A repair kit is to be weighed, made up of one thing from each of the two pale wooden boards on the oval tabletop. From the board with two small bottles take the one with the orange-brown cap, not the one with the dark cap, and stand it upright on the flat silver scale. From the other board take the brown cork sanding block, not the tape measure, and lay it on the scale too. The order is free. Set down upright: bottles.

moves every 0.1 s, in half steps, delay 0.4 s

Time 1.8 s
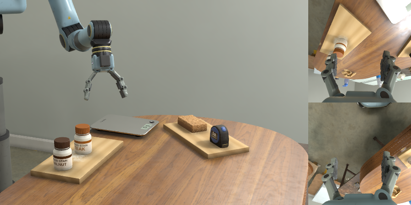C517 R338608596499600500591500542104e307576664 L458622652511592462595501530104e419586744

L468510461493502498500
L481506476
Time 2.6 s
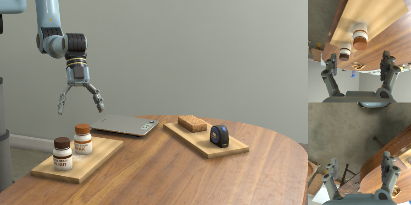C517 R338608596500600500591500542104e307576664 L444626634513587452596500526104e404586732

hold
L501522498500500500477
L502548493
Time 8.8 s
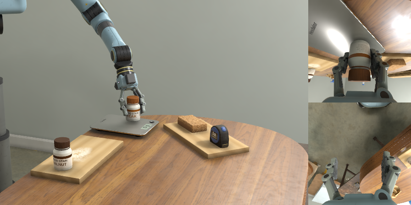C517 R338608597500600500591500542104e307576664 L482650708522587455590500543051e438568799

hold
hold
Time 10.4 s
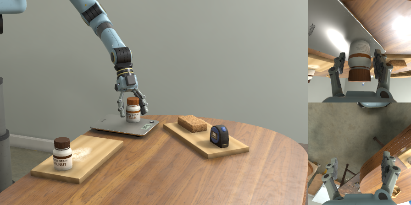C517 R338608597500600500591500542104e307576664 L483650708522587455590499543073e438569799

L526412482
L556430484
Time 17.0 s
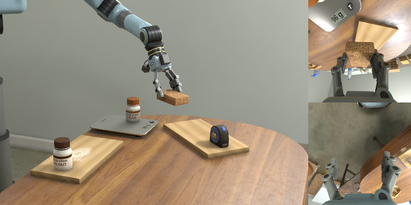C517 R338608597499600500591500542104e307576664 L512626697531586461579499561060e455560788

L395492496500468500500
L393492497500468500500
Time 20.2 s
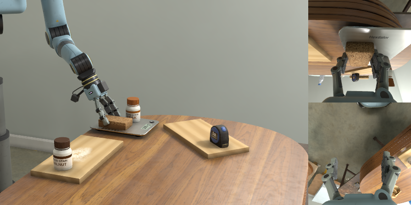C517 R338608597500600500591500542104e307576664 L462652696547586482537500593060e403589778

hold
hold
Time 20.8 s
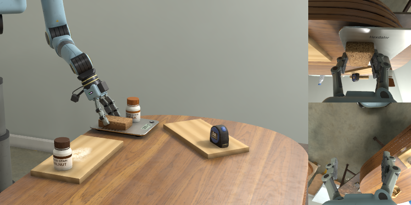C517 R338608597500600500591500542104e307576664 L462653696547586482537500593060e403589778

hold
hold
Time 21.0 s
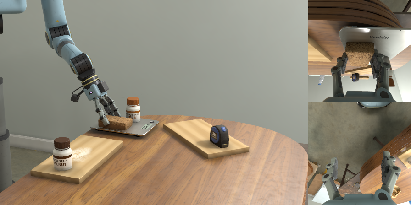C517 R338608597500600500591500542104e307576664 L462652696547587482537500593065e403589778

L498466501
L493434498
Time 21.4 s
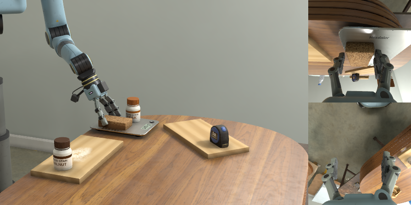C517 R338608597500600500591500542104e307576664 L462653696547586482537500593075e403589778

L465414479
L463428477
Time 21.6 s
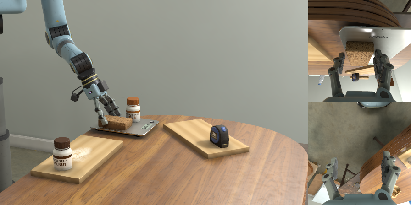C517 R338608597500600500591500542104e307576664 L462648696547586481537500593075e403588779

L466446481
L473462487
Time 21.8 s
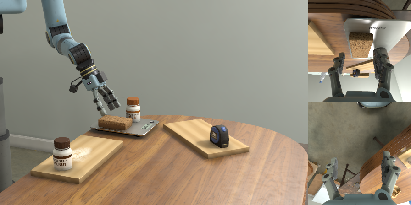C517 R338608597499600500591500542104e307576664 L460641696547586481537500593075e403588779

L486478494
L495492497
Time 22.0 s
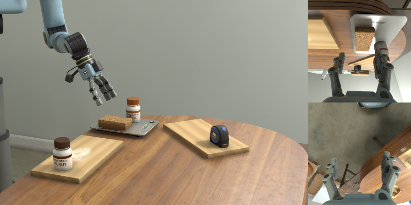C517 R338608597499600500591500542104e307576664 L457631693547586481537500593075e400589777

hold
hold
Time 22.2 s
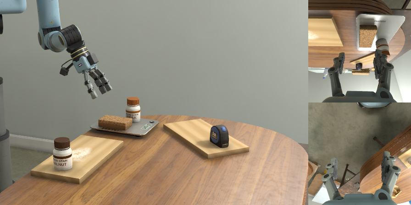C517 R338608597500600500591500542104e307576664 L452624691547586482537500593075e393590772

hold
hold
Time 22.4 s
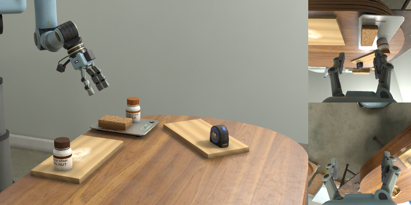C517 R338608597500600500591500542104e307576664 L451622690547586482537500593075e392590771

hold
hold
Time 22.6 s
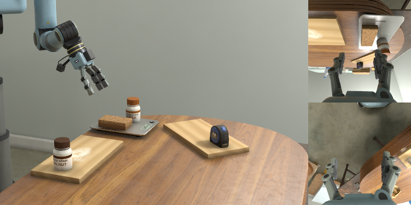C517 R338608597500600500591500542104e307576664 L451622690547586482537500593075e392590771

hold
hold
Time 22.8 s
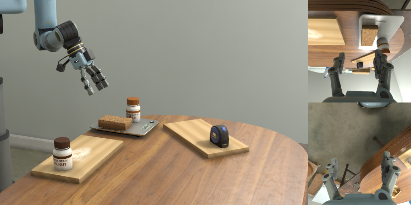C517 R338608597500600500591500542104e307576664 L451622690547586482537500593075e392590771

hold
hold
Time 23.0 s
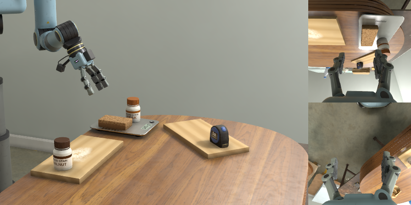C517 R338608597500600500591500542104e307576664 L451622690547586482537500593075e392590771

hold
hold
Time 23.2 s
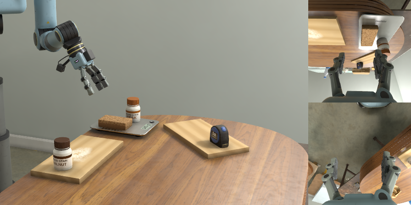C517 R338608597500600500591500542104e307576664 L451622690547586482537500593075e392590771

done
